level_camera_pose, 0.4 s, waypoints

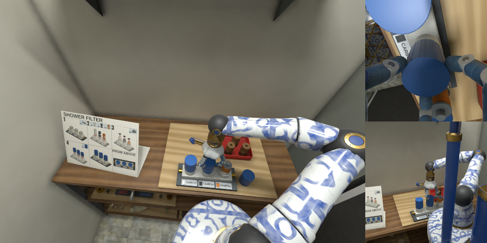R 123 663 365, 0 100 0, 78 0 62, 52, tips 0 -34 146, 30 17 146, -29 17 146. Base. Head 5 47. Camera 821, 0 73 68, 100 0 0
R531666341500600500578500562052t500500500i500500500m500500500 B500500500 E500500

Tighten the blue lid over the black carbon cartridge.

R531665341499600500585501553057t500497500i501501500m497502500
